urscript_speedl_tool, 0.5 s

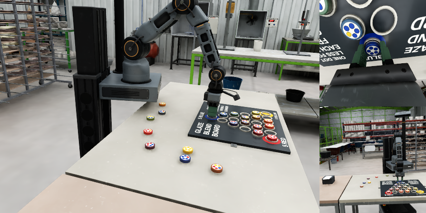R 270 427 1092, 0 100 0, -31 0 -95, 36. Base. Camera 464, 1 35 94, 100 -4 0

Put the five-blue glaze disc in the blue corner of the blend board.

speedl(in_tool([0.000, 0.000, 0.011, 0.00, 0.00, 0.00]), a=5)
rq_move(116)
set_base([0.000, 0.000, 0.000])
